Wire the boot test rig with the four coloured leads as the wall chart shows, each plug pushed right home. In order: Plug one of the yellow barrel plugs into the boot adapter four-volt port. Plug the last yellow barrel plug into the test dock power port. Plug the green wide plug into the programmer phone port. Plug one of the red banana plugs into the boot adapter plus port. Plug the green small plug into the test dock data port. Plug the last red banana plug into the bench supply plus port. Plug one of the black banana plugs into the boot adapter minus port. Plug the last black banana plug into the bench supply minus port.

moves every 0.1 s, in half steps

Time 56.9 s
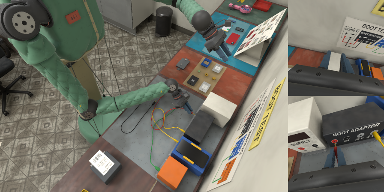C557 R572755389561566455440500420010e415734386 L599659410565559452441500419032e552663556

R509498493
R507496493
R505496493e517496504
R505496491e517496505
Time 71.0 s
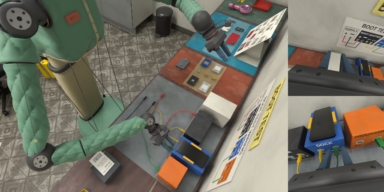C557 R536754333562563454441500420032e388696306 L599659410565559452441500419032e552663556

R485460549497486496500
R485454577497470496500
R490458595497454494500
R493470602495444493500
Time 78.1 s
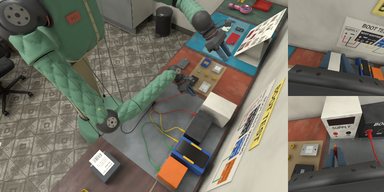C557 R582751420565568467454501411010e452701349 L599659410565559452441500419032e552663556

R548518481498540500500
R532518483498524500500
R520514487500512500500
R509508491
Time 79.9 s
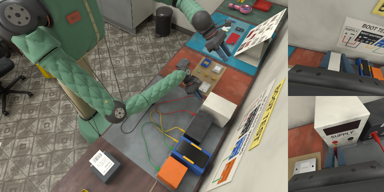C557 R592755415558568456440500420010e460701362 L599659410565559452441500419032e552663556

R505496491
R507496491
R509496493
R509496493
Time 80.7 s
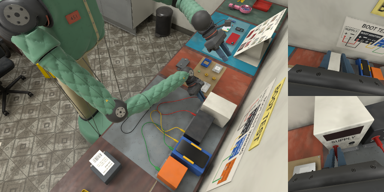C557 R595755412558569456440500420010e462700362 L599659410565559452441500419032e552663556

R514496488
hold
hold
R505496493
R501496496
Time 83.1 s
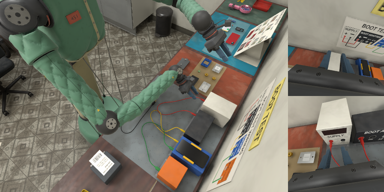C557 R578745413568565467457500410032e452700347 L599659410565559452441500419032e552663555

R390480497497440492500
R391486499499436492500
R395494500499436496500
R393498500500434500500
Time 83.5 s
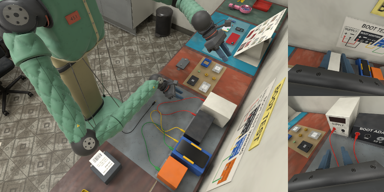C557 R555743412578562501502499400032e432693321 L599659410565559452441500419032e552663556

R394502498502436502500
R394508496503436504500
R394510496499434506500
R398512497497436507500
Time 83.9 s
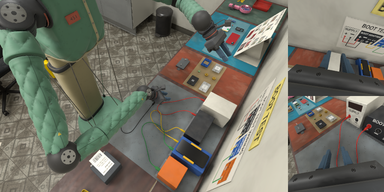C557 R534744412568564535546499411032e421675300 L599659410565559452441500419032e552663556

R402516495497438509500
R410520494497442509500e548364458
R424520491495450507500
R436524494495458505500
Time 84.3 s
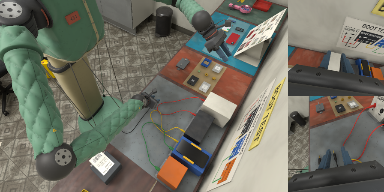C557 R516749411548568555576499435032e426651291 L599659410565559452441500419032e552663556

R457522494496470503500
R473522496498482502500
R486512498500490502500
hold
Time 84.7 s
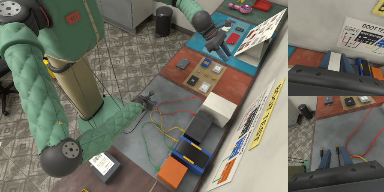C557 R511753410540569560583500445032e434640291 L599659410565559452441500419032e552663556

hold
hold
R501510508500502500500
R506524513500504500500
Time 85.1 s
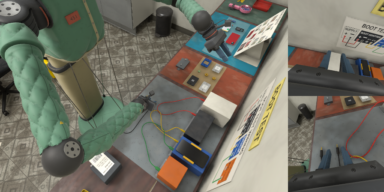C557 R512755411540569560583500444032e435641292 L599659410565559452441500419032e552663556

R511538517500506500500
R510544513498508500500
R503542510
R501534504500502500500
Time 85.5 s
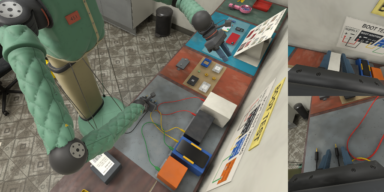C557 R514764413542570558581500441032e434652295 L599659410565559452441500419032e552663556

R498516500
R496506501
hold
hold
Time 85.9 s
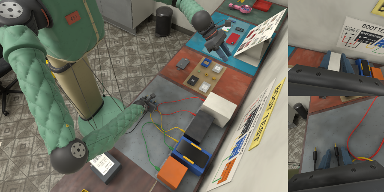C557 R514765413542570558581500441032e434654296 L599659410565559452441500419032e552663556

R498496498500500500468
hold
R498498500
hold
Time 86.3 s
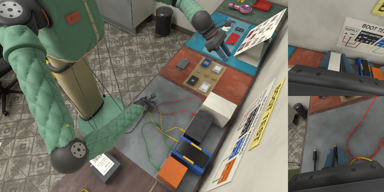C557 R514765413542570558581500441011e435653296 L599659410565559452441500419032e552663556

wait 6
R496498501
hold
hold
hold
R498484498
R503468495500502500500e507478495
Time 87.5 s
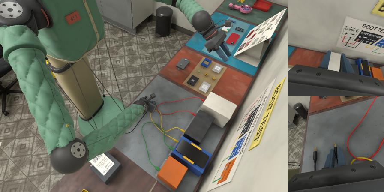C557 R514764413542570558581500441010e434653296 L599659410565559452441500419032e552663556

R521446489500510500500
R535432480500522500500
R551436474500538498500
R558450469500552498500
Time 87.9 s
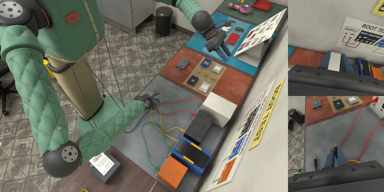C557 R522752410550570550571500429010e428653293 L599659410565559452441500419032e552663556

R561464464502560498500
R560472458500564498500
R559482461500564498500
R559486461500566498500
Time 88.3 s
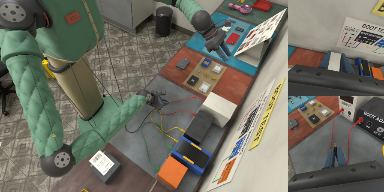C557 R535746402567570524534501406010e418672298 L599659410565559452441500419032e552663557

R559492461500566498500
R556496459500566498500
R554502459498564498500
R553506460498564498500
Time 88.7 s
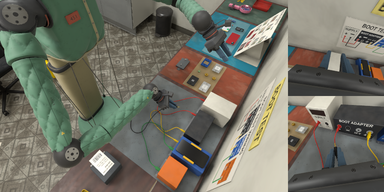C557 R548746393571570491487501401010e422687309 L599659410565559452441500419032e552663556

R554514459500562498500
R551522460500558500500
R545528465498548500500
R534530473498534500500
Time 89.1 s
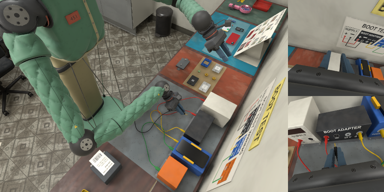C557 R559751385561570463448500414011e431696323 L599659410565559452441500419032e552663556

R523526478498520498500
R514522486500510498500
R505512493
R500500500500500500500
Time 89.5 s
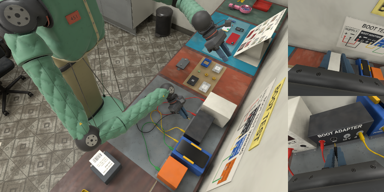C557 R563756382558569457440500420011e433698327 L599659410565559452441500419032e552663556

hold
R498498500
hold
hold
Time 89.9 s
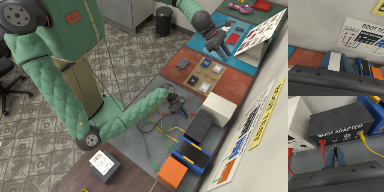C557 R563756382558569457440500420011e433698327 L599659410565559452441500419032e552663556

R503496495
R511496490
R513496490500500502500
R509496493
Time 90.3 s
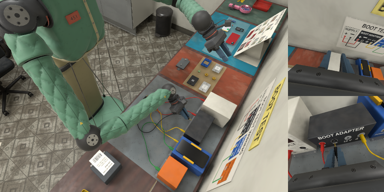C557 R565756380557570457440500420011e435698327 L599659410565559452441500419032e552663556

R507494493
R507496493
R509496493
R509496491
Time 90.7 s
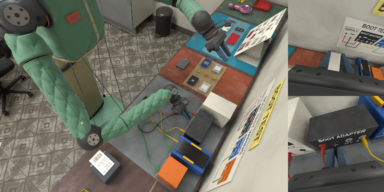C557 R567756379557570457440499420011e436697327 L599659410565559452441500419032e552663556

R512496488
R511498490
R513498490
R512498488
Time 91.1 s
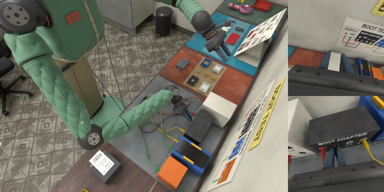C557 R569756378557570457440499420011e437697328 L599659410565559452441500419032e552663556

R514498488
R512498488
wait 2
R503498493
R500498498
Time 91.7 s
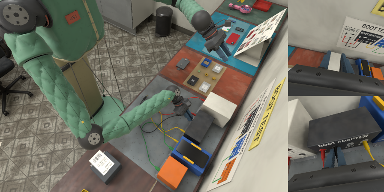C557 R570756377556571458440499420011e437696328 L599659410565559452441500419032e552663556

R498498498
hold
R498496500
hold
